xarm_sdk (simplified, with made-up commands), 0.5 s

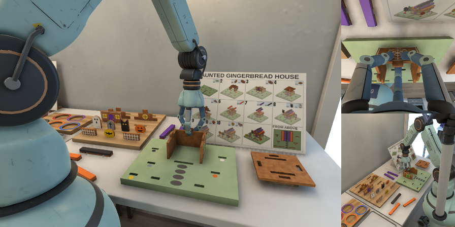R 385 -208 84, -11 0 -99, -51 -86 6, 21, tips 0 -19 146, 15 7 145, -17 10 146. Base. Camera -217 -312 373, 90 26 -34, 27 -96 -2
arm.set_servo_cartesian([384.8, -208.4, 84.0, 176.6, 5.2, -31.4])
arm.set_gripper_position(128)
arm.move_thumb(0.0, -19.4, 145.6)
arm.move_index(15.2, 6.6, 145.1)
arm.move_middle(-17.5, 10.0, 146.3)
base.move(0.0, 0.0, 0.0)

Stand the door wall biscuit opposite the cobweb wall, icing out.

arm.set_servo_cartesian([402.5, -154.7, 127.8, 177.6, 4.8, -15.7])
arm.set_gripper_position(262)
arm.move_thumb(0.0, -29.3, 146.0)
arm.move_index(25.8, 14.6, 146.5)
arm.move_middle(-26.8, 15.3, 146.4)
